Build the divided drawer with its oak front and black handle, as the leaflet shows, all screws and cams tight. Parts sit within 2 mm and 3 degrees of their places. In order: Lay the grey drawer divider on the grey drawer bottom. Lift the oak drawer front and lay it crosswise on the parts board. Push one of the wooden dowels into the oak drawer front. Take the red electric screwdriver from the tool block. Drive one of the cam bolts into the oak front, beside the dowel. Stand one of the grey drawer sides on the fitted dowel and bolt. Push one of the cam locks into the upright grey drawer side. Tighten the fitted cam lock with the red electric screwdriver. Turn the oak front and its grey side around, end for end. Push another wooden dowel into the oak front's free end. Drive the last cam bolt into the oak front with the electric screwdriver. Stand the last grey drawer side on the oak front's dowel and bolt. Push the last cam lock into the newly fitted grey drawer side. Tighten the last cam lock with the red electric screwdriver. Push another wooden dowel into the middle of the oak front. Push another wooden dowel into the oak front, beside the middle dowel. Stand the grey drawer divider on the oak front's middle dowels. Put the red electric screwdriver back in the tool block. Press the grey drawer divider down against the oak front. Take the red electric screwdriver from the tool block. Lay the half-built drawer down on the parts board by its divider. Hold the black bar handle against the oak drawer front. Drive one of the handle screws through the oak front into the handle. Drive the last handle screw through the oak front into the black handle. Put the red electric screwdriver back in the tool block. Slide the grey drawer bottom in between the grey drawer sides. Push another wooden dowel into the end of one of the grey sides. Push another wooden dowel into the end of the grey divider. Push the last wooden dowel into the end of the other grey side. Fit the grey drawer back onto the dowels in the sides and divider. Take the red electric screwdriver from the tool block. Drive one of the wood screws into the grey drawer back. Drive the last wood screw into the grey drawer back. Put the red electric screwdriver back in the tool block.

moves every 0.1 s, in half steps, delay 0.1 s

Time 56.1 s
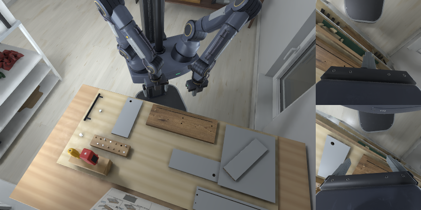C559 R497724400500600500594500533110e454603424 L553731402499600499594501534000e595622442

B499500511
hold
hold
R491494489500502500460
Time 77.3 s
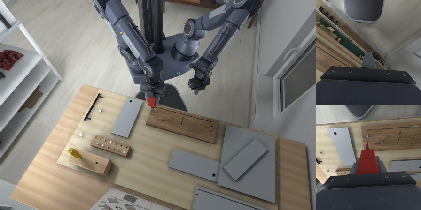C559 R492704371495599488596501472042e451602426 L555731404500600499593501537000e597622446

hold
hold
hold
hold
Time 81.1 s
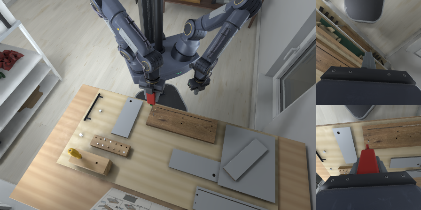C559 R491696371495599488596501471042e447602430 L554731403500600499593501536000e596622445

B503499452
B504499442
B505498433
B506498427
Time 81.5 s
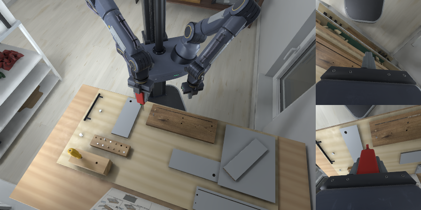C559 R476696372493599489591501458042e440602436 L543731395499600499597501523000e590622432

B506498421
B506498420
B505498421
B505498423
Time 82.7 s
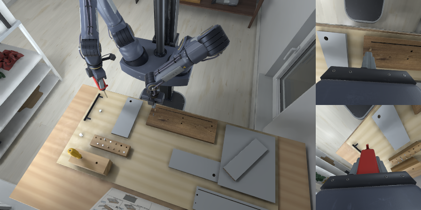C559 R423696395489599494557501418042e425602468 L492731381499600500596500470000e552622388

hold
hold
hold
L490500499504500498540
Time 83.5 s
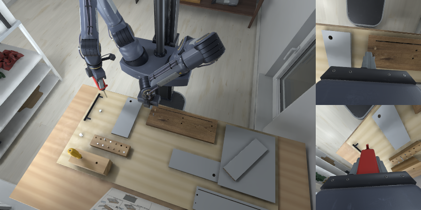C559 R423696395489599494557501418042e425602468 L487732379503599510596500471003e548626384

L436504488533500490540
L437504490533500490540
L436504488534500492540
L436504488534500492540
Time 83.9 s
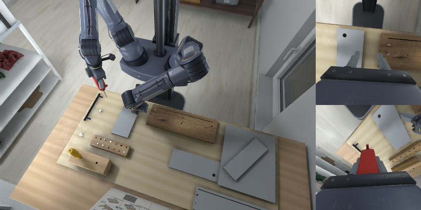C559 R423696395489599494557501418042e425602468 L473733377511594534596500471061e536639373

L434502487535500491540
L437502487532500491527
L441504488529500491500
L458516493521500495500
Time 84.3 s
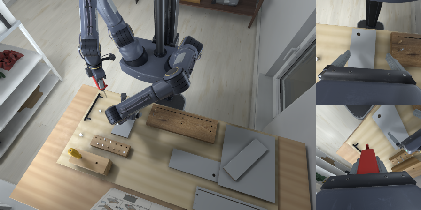C559 R423696395489599494557501418042e425602468 L459734374517582555596500471110e520656369

L477526496511500497500
L494520498504500498500
hold
hold
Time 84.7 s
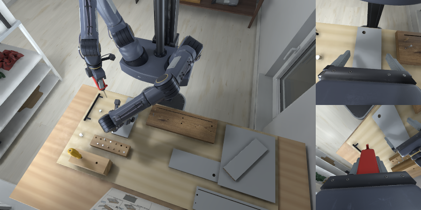C559 R423696395489599494557501418042e425602468 L455738373520576562595500470110e510667370

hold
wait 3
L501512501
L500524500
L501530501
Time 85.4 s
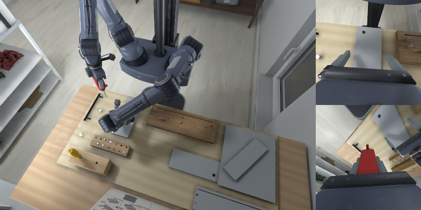C559 R423696395489599494557501418042e425602468 L455738373519577561595500470110e510667370

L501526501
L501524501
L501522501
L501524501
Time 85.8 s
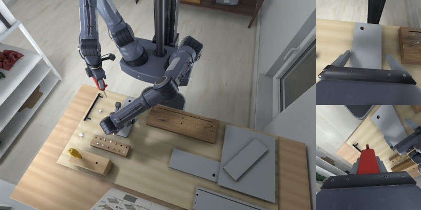C559 R423696395489599494557501418042e425602468 L454743373519576562595501470109e509670369

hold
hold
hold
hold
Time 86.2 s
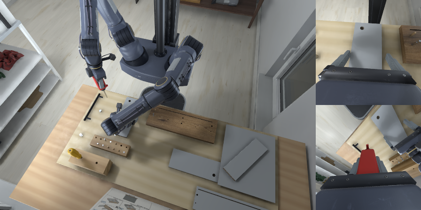C559 R424696395489599494557501418042e425602468 L454744373517576563595504470109e510672369

L503512503
L503502503
L502494504
L500488503
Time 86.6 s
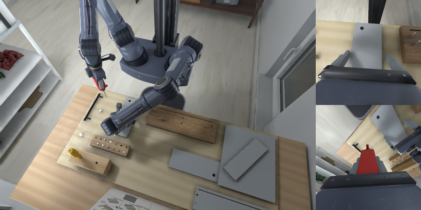C559 R423696395489599494557501418042e425602468 L454743373518576563595503470110e510671369

L496484504
L492486506
hold
hold
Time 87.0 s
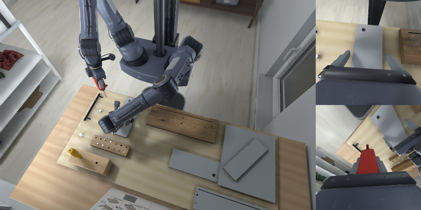C559 R423696395489599494557501418042e425602468 L453741374519577561595500470110e508669370

hold
hold
hold
hold
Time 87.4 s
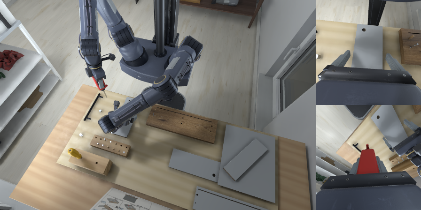C559 R423696395489599494557501418042e425602468 L453741374519577561595500470110e508669370

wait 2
L501506501
L501512501
L501516501
L501516501
L503516503
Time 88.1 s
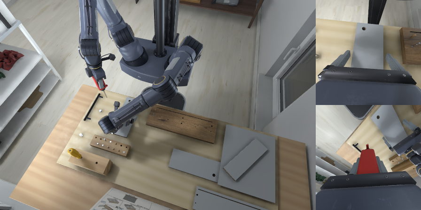C559 R423696395489599494557501418042e425602468 L453743374519576561595500470110e508671370

L503514503
hold
L501502501
hold
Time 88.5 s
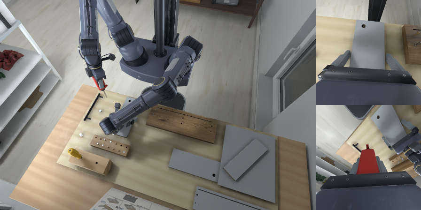C559 R423696395489599494557501418042e425602468 L453746374519576561595500470110e507672370

hold
L500498503500500500460
L500498503500500500460
L501498501500500500460
hold
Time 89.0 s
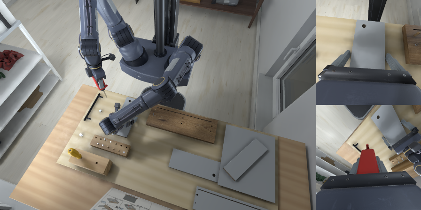C559 R423696395489599494557501418042e425602468 L453746374519576561595500470110e507672370

L503500503499500501460
L503500503499500501490
L503500503500500500490
L503500503500500500490
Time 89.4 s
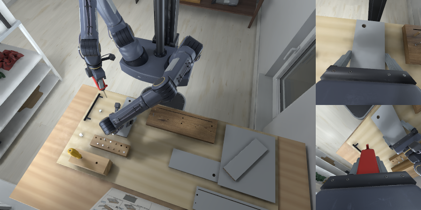C559 R423696395489599494557501418042e425602468 L453746374519577561595500470100e507672370

hold
hold
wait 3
R496492510 L501478501
R486484522 L501456501
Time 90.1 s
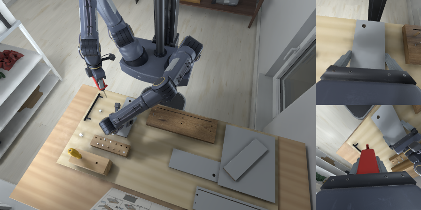C559 R423696395489599494557501418042e425602468 L453746374520577561595500470100e507672370

R470472540 L500442503
R456462555 L501444501496498499500
R447456565 L506454500488490492500
R445454571 L510464498481484486500
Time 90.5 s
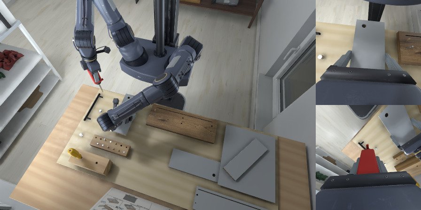C559 R416691404489599493557501418042e422603478 L453736374519578560596498471100e509666370

R447456568 L513472498478482483500
R451460561 L513474498476482482500
R464468546 L514474496475482480500
R479478530 L515474498473480482500
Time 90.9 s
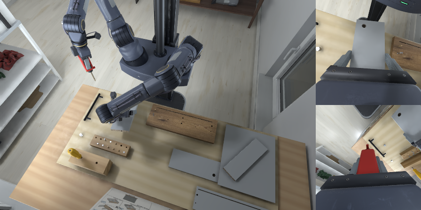C559 R405683417489599493557501418042e418607496 L455730373522585549598483486100e511656373

R492488515 L518474498473480482500
L521474500475480483500
L523472499473480482500
L524472500473480482500
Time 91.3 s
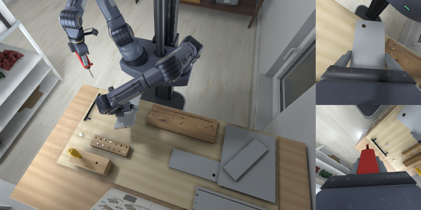C559 R403681420489599494557501418042e418608500 L459725373527590535595470505100e512646377

L524474503475480483500
L526474501474480485500
L527472503474480485500
L530474503474480485500
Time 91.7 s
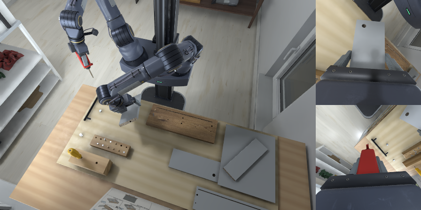C559 R403681420489599494557501418042e418608500 L463720372533592522589462526100e512637382

L529474504474480485500
L531474504472480483500
L531474504474480485500
L533474505474480485500
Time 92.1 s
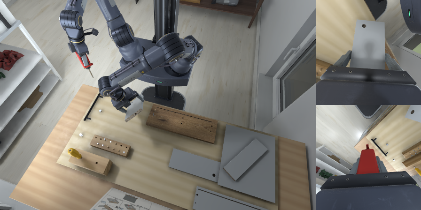C559 R403681420489599494557501418042e418608500 L469716373541591509579460546100e513629388

L534474506474480485500
L536476508472480486500
L536476508471480485500
L536474508471480485500
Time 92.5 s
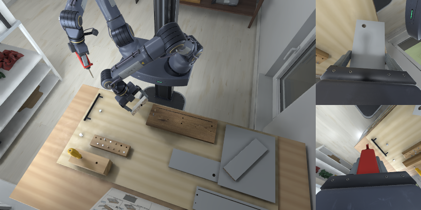C559 R403681420489599494557501418042e418608500 L476711373549587497567464565100e513623394

L535474509472480486500
L536474511472480486500
L536476511472480486500
L535476509472480486500
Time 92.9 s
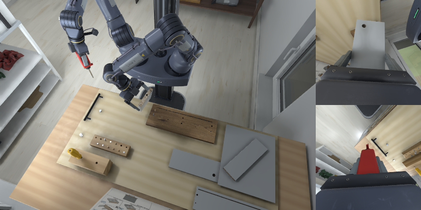C559 R403681420489599494557501418042e418608500 L483706375558580488553474580100e513618401

L535474512471480488500
L533474514471480488500
L532474512471480488500
L529478510474482487500
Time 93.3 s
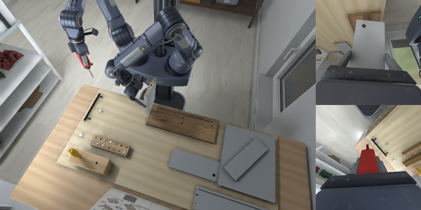C559 R403681420489599494557501418042e418608500 L490701377567572481539488591100e513615406

L522490509480486490500
L516506506485490492500
L510524504490494496500
L506534502
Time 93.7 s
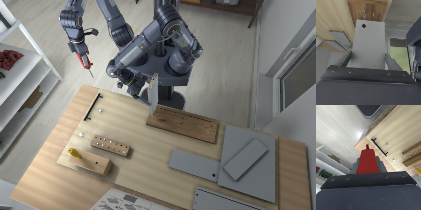C559 R403681420489599494557501418042e418608500 L494701378573564477530500595100e511615409

L503524503
hold
hold
hold
hold
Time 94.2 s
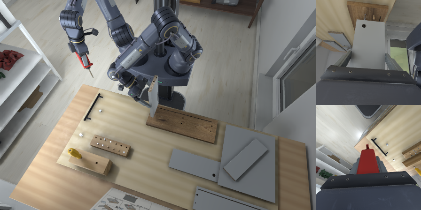C559 R403681420489599494557501418042e418608500 L494705378573564477530500596100e508616408

hold
R501494501
L504498501
hold
hold
L501498501
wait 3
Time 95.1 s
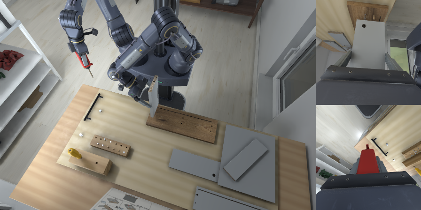C559 R403681419489599494557501418042e418608500 L494705378573564477530500596100e508616408

hold
L501502501
L501504501500498500500
hold
R504496501
L503498503
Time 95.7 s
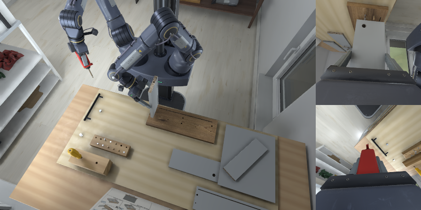C559 R403681419489599494557501418042e418608500 L494706378573564478529500596100e508617407

hold
R503496503
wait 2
L501498501500502500500e504502493
L501502501
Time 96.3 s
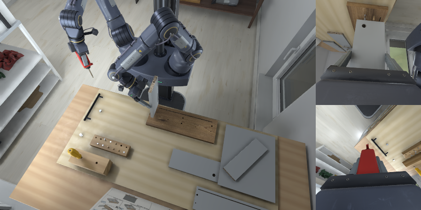C559 R403681420489599494557501418042e418608500 L494706378573564478529500596100e508617407

L504508501
L501514501
L501514501
L501514501
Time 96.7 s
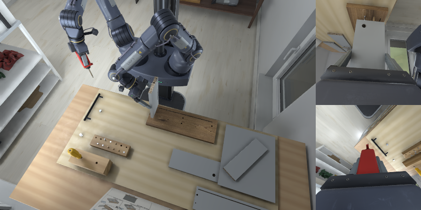C559 R403681420489599494557501418042e418608500 L494708378573564477530500596100e507618406

L503514503
L503512503
hold
hold
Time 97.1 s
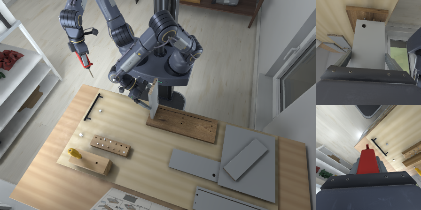C559 R403681420489599494557501418042e418608500 L494710378573564477530500595100e506619405

L504504501
hold
L504506501
L504512501
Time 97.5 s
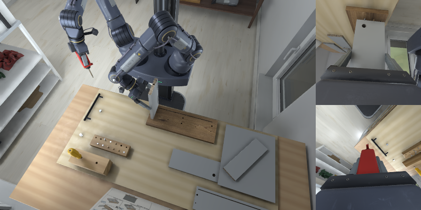C559 R403681420489599494557501418042e418608500 L494710378573564477530500595100e506619405

L504518501
L504520501
L504524501
L504526501
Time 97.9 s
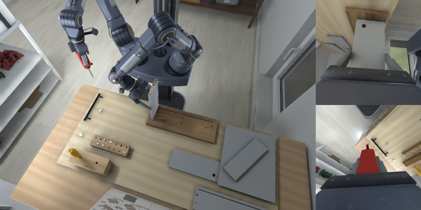C559 R403681420489599494557501418042e418608500 L494712378574564477530500595100e505620405

L504528501
L504532501
L504532501
hold
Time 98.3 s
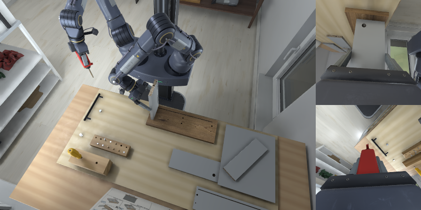C559 R403681420489599494557501418042e418608500 L494713378575562476530501595100e503621405

hold
hold
hold
hold
hold
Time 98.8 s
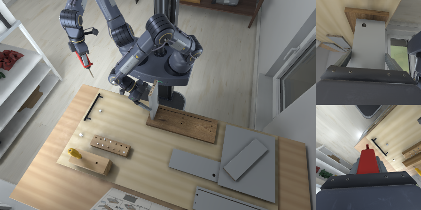C559 R404681420489599494557501418042e418608500 L494713378575561476530500595100e503622405

hold
hold
hold
hold
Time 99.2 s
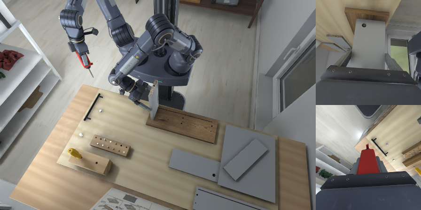C559 R403681420489599494557501418042e418608500 L494714378575562476530501596100e503622405

hold
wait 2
L504508501
L504504501
hold
